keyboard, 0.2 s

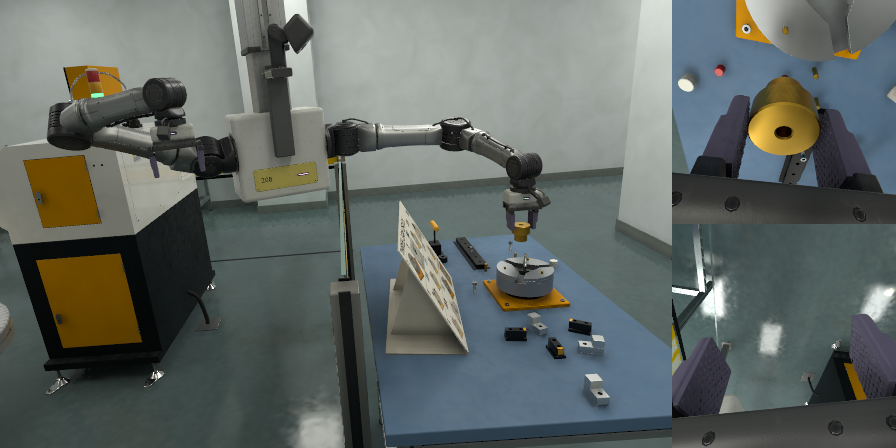R -392 165 1069, 0 100 0, -94 0 -35, 94. L 510 445 1264, 0 100 1, -100 0 0, 51. Base. Camera 628, -3 30 95, 100 9 0

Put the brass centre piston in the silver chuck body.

L> a12 r10 s46 x10
